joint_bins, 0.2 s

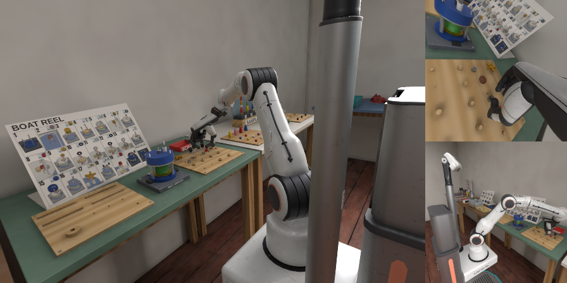R joints 35 33 75 18 80 -114, 666 -257 29, 2 2 -100, 75 66 3, 10, tips 25 44 155, 25 89 157, 9 61 105, -14 57 94, -30 56 84. Torso joints 365. Base. Camera -160 533 426, 66 -69 -30, -74 -67 -8

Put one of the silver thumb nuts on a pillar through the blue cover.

128 130 133 132 122 125 18 128 128 128 128 128 128 128 128 128 128 128 128 128 128 128 128 128 128 128
